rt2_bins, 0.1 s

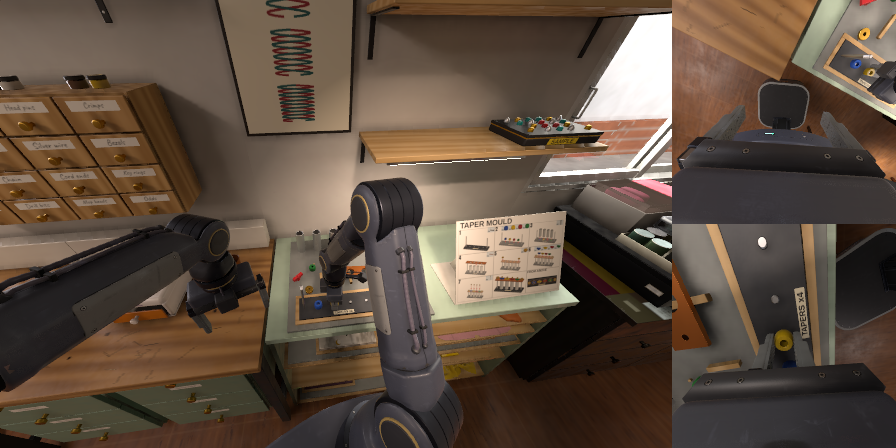R 428 -245 39, 0 0 -100, -88 47 0, 26. L 376 22 275, 0 0 -100, 0 -100 0, 110. Base. Camera 45 -40 738, 68 -37 -63, -48 -88 0

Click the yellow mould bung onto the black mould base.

0 128 128 127 128 128 128 221 128 128 128 128 128 128 0 128 128 128
